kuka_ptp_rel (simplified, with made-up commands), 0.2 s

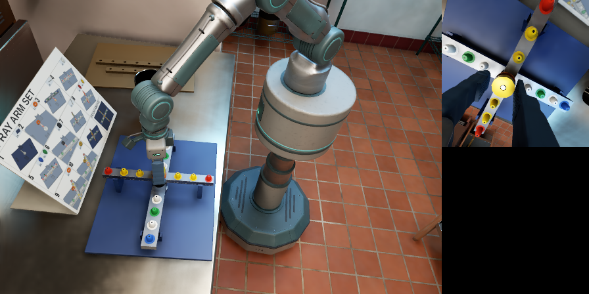R joints -48 46 83 0 51 -150, 455 477 1005, 0 0 -100, 32 -95 0, 47. Torso joints 280. Base. Camera 262 1022 1777, 3 -65 -76, -98 -15 10

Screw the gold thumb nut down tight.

PTP_REL {A1 0.03, A2 0.60, A3 -1.21, A4 0.11, A5 0.95, A6 -7.37}
